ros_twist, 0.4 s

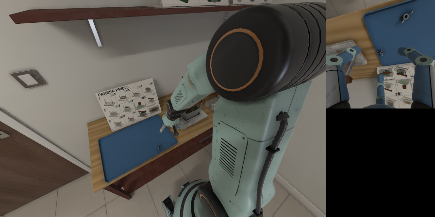R 382 -65 138, 29 -5 -96, 67 73 16, 93, tips 0 -59 147, 45 26 147, -45 26 147. Base. Camera 42 169 712, 61 -35 -71, -50 -86 0

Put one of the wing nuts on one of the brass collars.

twist: {linear: {x: -0.082, y: 0.182, z: -0.132}, angular: {x: 0.15, y: 0.53, z: -0.27}}
gripper: {position: 0.063}
thumb: {thumb_x: 0.000, thumb_y: 0.025, thumb_z: 0.000}
index: {index_x: -0.030, index_y: -0.017, index_z: 0.000}
middle: {middle_x: 0.030, middle_y: -0.017, middle_z: 0.000}
cmd_vel: {linear: {x: 0.000, y: 0.000}, angular: {z: 0.000}}
